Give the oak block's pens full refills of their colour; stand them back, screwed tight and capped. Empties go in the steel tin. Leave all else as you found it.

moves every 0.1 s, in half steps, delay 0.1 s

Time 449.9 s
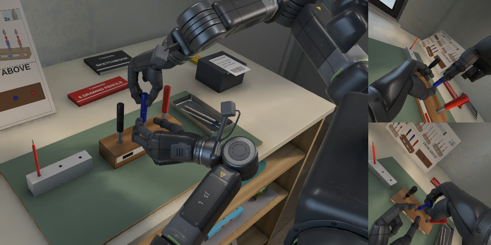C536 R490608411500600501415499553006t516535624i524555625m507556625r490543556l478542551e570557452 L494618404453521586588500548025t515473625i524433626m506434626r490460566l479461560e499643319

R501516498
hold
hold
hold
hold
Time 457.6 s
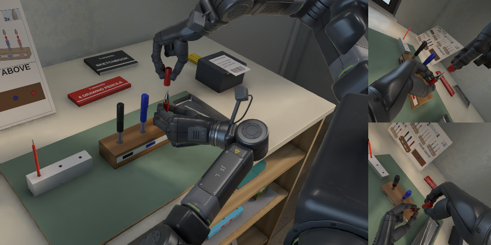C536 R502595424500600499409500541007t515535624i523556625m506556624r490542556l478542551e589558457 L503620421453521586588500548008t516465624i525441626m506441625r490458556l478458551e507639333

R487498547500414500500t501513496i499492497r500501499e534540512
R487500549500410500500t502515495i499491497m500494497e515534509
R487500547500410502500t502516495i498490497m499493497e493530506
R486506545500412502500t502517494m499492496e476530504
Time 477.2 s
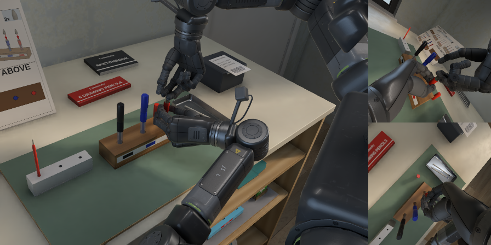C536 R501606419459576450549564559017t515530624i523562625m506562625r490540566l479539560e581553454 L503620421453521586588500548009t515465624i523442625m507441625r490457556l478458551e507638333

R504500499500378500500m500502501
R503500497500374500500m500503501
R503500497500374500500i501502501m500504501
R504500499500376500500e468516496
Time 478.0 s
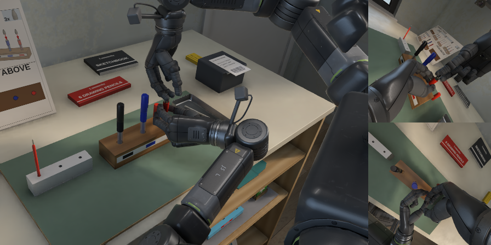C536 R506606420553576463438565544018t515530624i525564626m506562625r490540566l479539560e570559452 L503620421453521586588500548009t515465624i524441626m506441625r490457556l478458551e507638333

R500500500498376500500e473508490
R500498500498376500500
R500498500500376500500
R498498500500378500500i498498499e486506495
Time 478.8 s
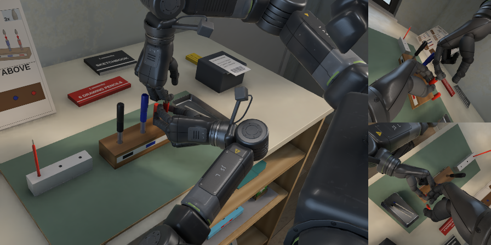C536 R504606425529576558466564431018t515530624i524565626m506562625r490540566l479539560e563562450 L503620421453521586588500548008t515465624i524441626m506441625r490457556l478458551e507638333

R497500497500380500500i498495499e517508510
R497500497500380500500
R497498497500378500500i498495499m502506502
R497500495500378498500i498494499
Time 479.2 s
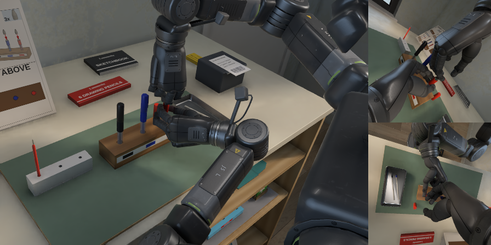C536 R501606425469577556537564433018t515530624i524565626m506562625r490540566l479539560e568565453 L503620421453521586588500548008t515465624i524442626m506441625r490457556l478458551e507638333

R499500494500378500500e531514515
R499500494500404500500
R501498496500448500500i498494498m502507501
hold
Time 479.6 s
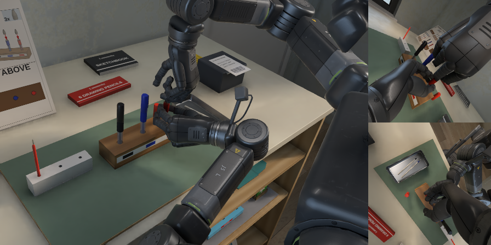C536 R500606423440577523571564472018t515530624i524564626m506562625r490540566l479539560e572567455 L503620421453521586588500548008t515465624i524442626m506441625r490457556l478458551e507638333

Lt502480493m499508498
Rm501508502
R501496498i497493498
R501488498
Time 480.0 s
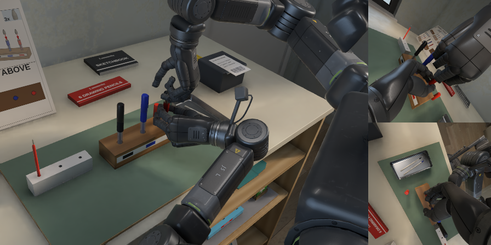C536 R499606423439577519573564477018t515530624i524564626m506562625r490540566l479539560e572568455 L503620421453521586588500548008t515465625i524442626m506442625r490457556l478458551e507638333

R500478498
R499474496
R501474496500508500500i498490497m502506502
R504486499502548500500i500499500m501501501
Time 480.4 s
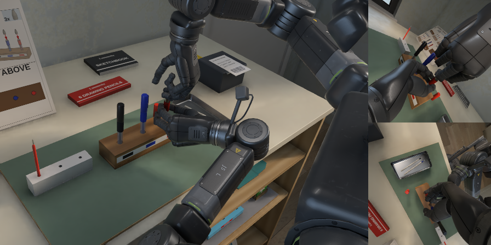C536 R499604423439577519573564477019t515530624i522560624m507568626r490540566l479539560e572567455 L503620421453521586588500548008t516465625i524442626m506442626r490457556l478458551e507638333

R502494501502590500500i502504501m499496499
R500498500500616500500i502506501m499494498e474484486
R502498500500622500500i502504501m499494498
R504498499500622500500e480482486
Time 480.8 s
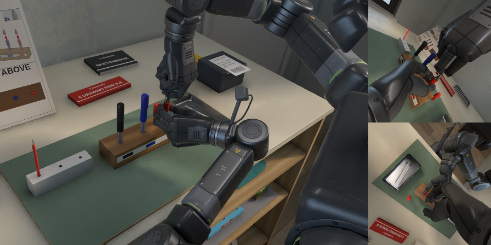C536 R500602425457577547552564443018t515530624i523561625m507566626r490540566l479539560e568564453 L503620421453521586588500548008t516465625i524442626m506442626r490457556l478458551e507638333

R504498499500622500500i500501501
R504498499502622501500e487484489
R506500499502620500500
R505498497500620500500
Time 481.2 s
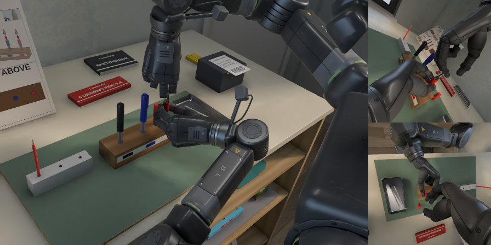C536 R503602426515577563483564425018t515530624i524564626m507563625r490540566l479539560e563560449 L503620421453521586588500548008t516465625i524442626m506442626r490457556l478458551e507638333

R505498495500622500500e501490498
R503498495502622501500
R503498495502622501500
R503500495500622500500e518492508 Lt500481492i498510496m500508496
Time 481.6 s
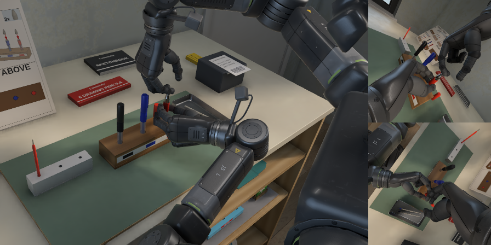C536 R505602424553577536437564457018t515530624i524564626m507563625r490540566l479539560e563559449 L503620421453521586588500548008t516465625i524442626m506442626r490457556l478458551e507638333

R503498495500622500500
R500498494502622500500
R500498492502620500500e531488509
R500498492502620500500
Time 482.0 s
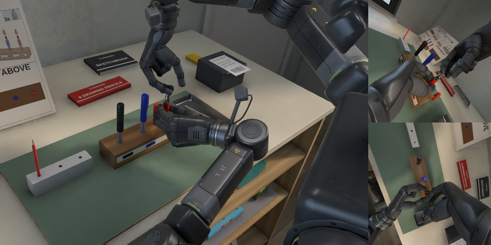C536 R506603422562576483426565520018t515530624i524564626m507563625r490540566l479539560e568557451 L503620422453521586588500548008t515465624i524442625m506442625r490457556l478458551e507638333

R500498494500622500500
R499508496500622500500e533496510
R497512497500612500500e531492507
R497514497502574500500
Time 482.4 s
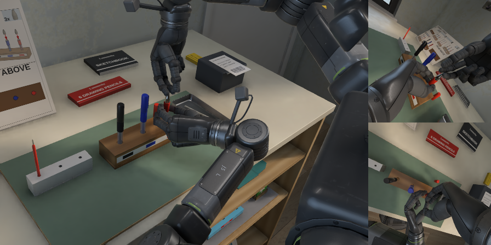C536 R505603419529576442466565568018t515530624i524564626m507563625r490540566l479539560e575555453 L503620421453521586588500548008t515465624i524442625m506442625r490457556l478458551e507638333

R499512496502522500500
R501508498500458500500m500501501
R501504498500408500500i500501500m500502501
R502502500500384500500m500503501e463514493
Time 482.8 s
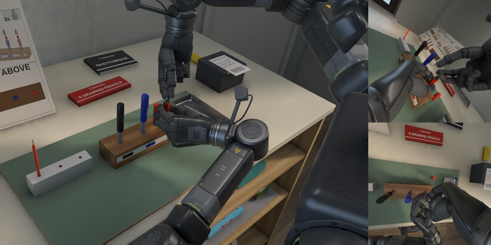C536 R504606419516576438481564574016t515530624i524562625m506561624r490540566l479539560e577555453 L503620421453521586588500548008t515465624i524442625m506442625r490457556l478458551e507638333

R502500500500376500500m500504501
R502498500500376500500
R502500500500374500500i500501500m500504501e468508489
R502500501500374500500i500501500
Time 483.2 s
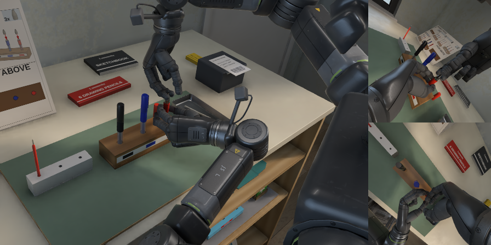C536 R506606421556577469433564537017t515530624i524563625m506562625r490540566l479539560e570558452 L503620421453521586588500548008t515465624i523442625m506442625r490457556l478458551e507638333

R500498502500376500500
R500500500500376500500m501503501e475510492
R498500500500378500500
R498500500500378500500m501503501
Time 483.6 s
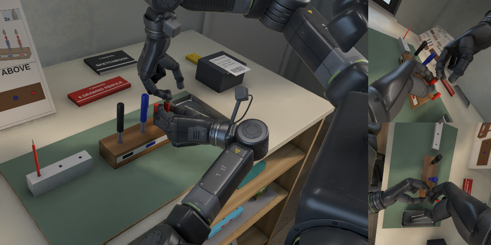C536 R506606423560577523429564472018t515530624i524564625m506564625r490540566l479539560e564560450 L503620422453521586588500548008t515465624i523442625m506442625r490457556l478458551e507638333

R498500500500380500500e499510502
R498500499500380500500i499499500
R498498499500380500500
R498498499500378500500i498498500e515512511
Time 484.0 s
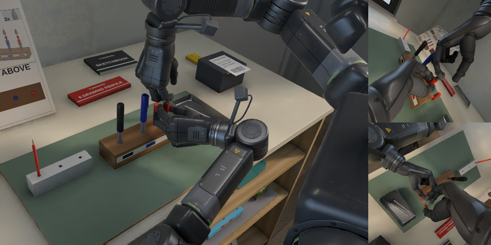C536 R504606425522577560474564428019t515530624i525565625m506564625r490540566l479539560e563561450 L503620421453521586588500548008t515465624i523442625m506442625r490457556l478458551e507638333

R497500497500378500500m501502502
R497500497500380500500i498497500
R497500497500380500500e527518516
R499500496500380500500
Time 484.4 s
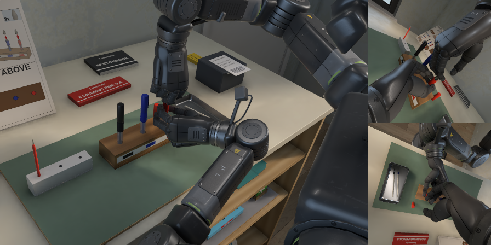C536 R501606425468577556538564433018t515530624i524565626m506563626r490540566l479539560e567564452 L503620421453521586588500548008t515465624i523442625m506442625r490457556l478458551e507638333

R499500494500386500500i498496499m501504501
R499500494500426500500m501504500
hold
R501498496500494500500i499498499m501505501
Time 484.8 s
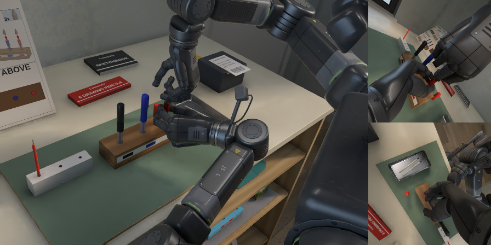C536 R499606423439577520573564475017t515530624i523563626m506562626r490540566l479539560e572568455 L503620422453521586588500548008t515465624i523442625m506442625r490457556l478458551e507638333

R501498498
Re502496500
Rm501505501
hold
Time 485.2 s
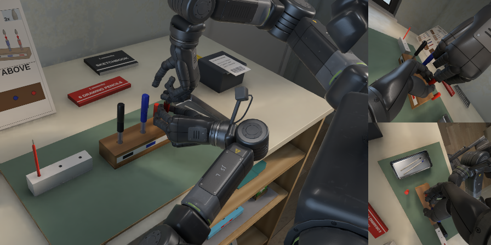C536 R499606423439577518573564477017t515530624i523563625m506562625r490540566l479539560e572568455 L503620421453521586588500548008t515465624i523442625m506442625r490457556l478458551e507638333

Rm502506501
R501492498
R501482498
R501476498
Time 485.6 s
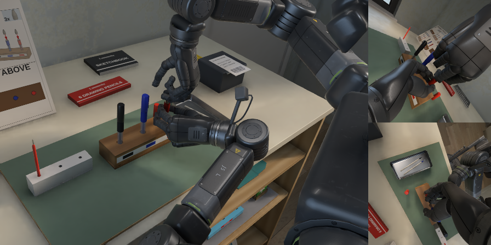C536 R499606423439577518573564477018t515530624i523563625m507564625r490540566l479539560e572567455 L503620422453521586588500548008t515465624i523443625m506442625r490457556l478458551e507638333

R501474498
R501480498499526494500i501501500m500500501
R500488500495570487500m499499500e474482486
R500496500489604482500m499496499e469482483
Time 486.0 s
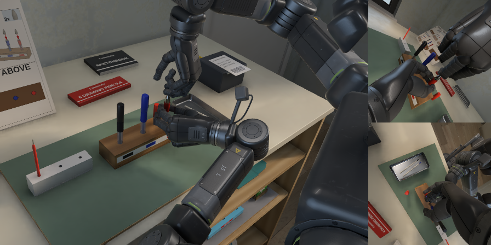C536 R500602423443578525571562467019t515530624i523562625m508568627r490540566l479539560e571565454 L503620421453521586588500548008t515465624i523443625m506442625r490457556l478458551e507638333

R502498500483616482500i500501501m499496499
R504500499480618486500e491500496
R504502499477618491500
R504500499476618496500e528500512
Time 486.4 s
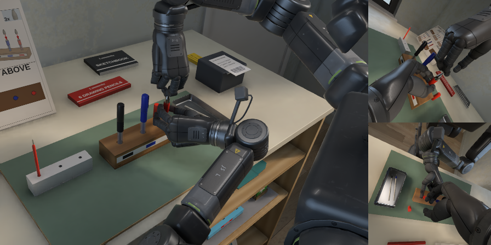C536 R502603425484588545529548417018t515530624i523563626m507564626r490540566l479539560e566563452 L503620421453521586588500548008t515465624i523443625m506442625r490457556l478458551e507638333

R504498499475620500500
R505498497477620506500
R505500495478618512500i501501499
R503498495482620517500e578502522
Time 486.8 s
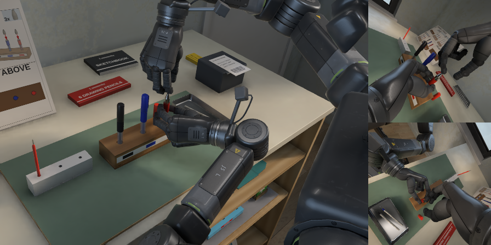C536 R504603424516595528455533417018t515530624i523563626m507564626r490540566l479539560e573564455 L503620421453521586588500548008t515465624i523442625m506442625r490457556l478458551e507638333

R501498496485620520500
R500496494489614521500
R500498494493608522500
R500496494498604523500e532480498
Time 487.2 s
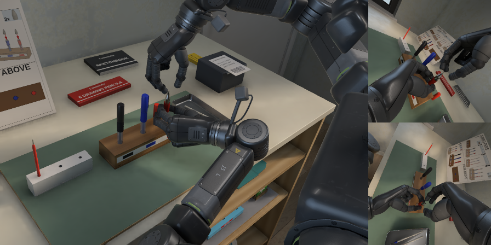C536 R504603423516599504404516476018t515530624i524564625m507564626r490540566l479539560e588564458 L503620421453521586588500548008t515465624i523442625m506442625r490457556l478458551e507638333

R501498496501604522500
R499496496505606521500
R497496495505608513500
R497496497503614505500
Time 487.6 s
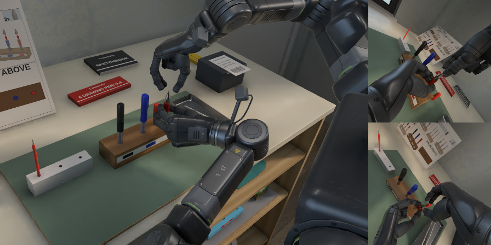C536 R503603422501600499412502547018t515530624i524564625m507564626r490540566l479539560e590559457 L503620421453521586588500548008t515465624i523442625m506442625r490457556l478458551e507639333

R499498496502620500500
R501498496501620498500e401442444
R500498494501620498500e415414424
R501498496501620498500e427400407
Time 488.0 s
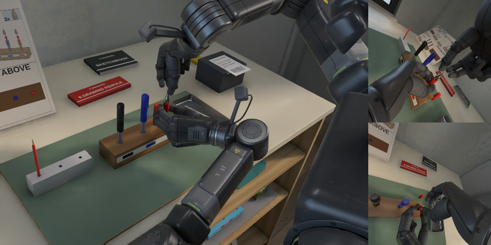C536 R503604422500600499474501597018t515530624i524564625m507564626r490540566l479539560e572551450 L503620421453521586588500548008t515465624i523442625m506442625r490457556l478458551e507638333

R501506498501620498500e432416402
R500514498502614500500e437456423
R500524498502578500500e453496460
R501532498e473514490
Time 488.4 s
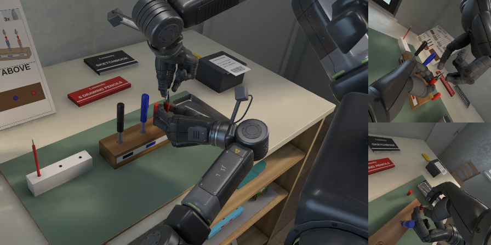C536 R503606422500600500552500585018t515530624i524564625m507564626r490540566l479539560e558535432 L503620421453521586588500548008t515465624i523442625m506442625r490457556l478458551e507638333

R504526499500506498500
R501512498500500500500
hold
hold
